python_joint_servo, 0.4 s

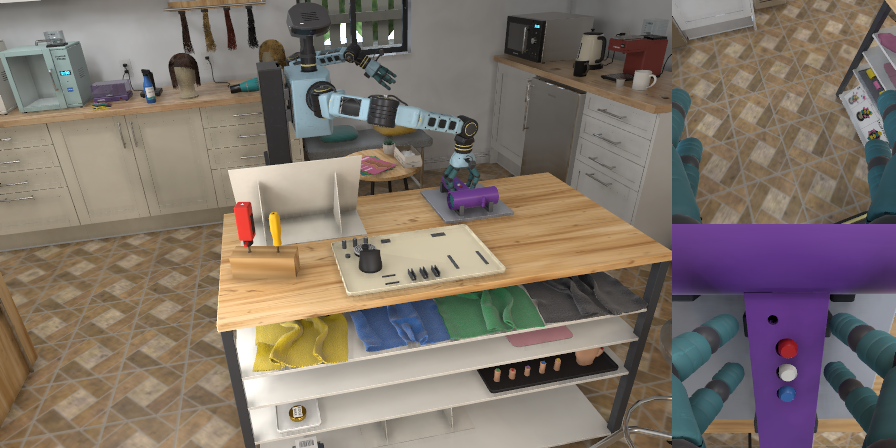R joints 97 63 -115 75 -82 73 10, 511 -442 73, -1 0 -100, -100 0 1, 56, tips 19 -36 131, 19 36 131, -19 36 131, -19 -36 131. L joints 81 99 -64 139 -100 52 -60, 464 276 315, 75 -25 -61, -32 -95 0, 112, tips 19 66 131, 19 -66 131, -19 -66 131, -19 66 131. Torso joints 687. Base. Camera -185 -1964 793, 13 88 -46, 98 -18 -6
right.servo_j([1.688, 1.093, -2.002, 1.310, -1.429, 1.278, 0.178])
right.gripper.move(0.056)
right.move_thumb(0.019, -0.036, 0.131)
right.move_index(0.019, 0.036, 0.131)
right.move_middle(-0.019, 0.036, 0.131)
right.move_ring(-0.019, -0.036, 0.131)
left.servo_j([1.410, 1.728, -1.113, 2.433, -1.739, 0.909, -1.049])
left.gripper.move(0.112)
left.move_thumb(0.019, 0.066, 0.131)
left.move_index(0.019, -0.066, 0.131)
left.move_middle(-0.019, -0.066, 0.131)
left.move_ring(-0.019, 0.066, 0.131)
torso.move(0.687)
base.move(0.000, 0.000, 0.000)

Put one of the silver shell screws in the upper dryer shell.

right.servo_j([1.745, 1.114, -1.977, 1.333, -1.434, 1.356, 0.182])
right.gripper.move(0.055)
right.move_index(0.019, 0.036, 0.132)
left.servo_j([1.410, 1.728, -1.113, 2.433, -1.739, 0.910, -1.049])
